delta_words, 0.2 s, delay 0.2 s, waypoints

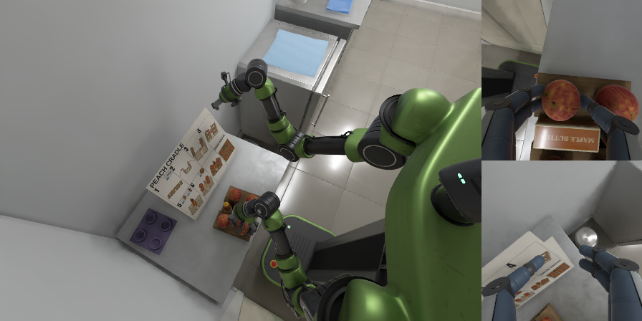R -98 738 621, -30 90 30, 86 12 50, 51, tips 0 -35 145, 12 34 146, -12 33 146. L -34 970 156, -12 95 -29, -93 0 36, 49, tips 0 33 145, 12 -33 146, -12 -33 146. Base. Camera 1036, -4 90 44, 100 4 0

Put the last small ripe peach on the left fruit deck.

R away 1 open 1t500500500i500500500m500500500 L down 5 ccw 1 close 14t500492499i500506499m500506499 B500500499
